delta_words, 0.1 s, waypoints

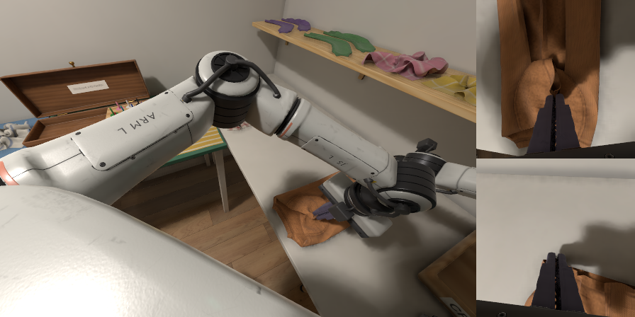R 457 469 356, 27 76 59, 57 37 -74, 3. L 240 460 181, -3 98 22, 52 20 -83, 3. Base. Head 24 49. Camera 1280, 0 76 65, 100 0 0

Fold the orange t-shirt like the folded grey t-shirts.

R right 1 down 1 near 1 tipaway 0 open 13 L down 3 near 1 tipaway 0 open 13 B500500500 E499500
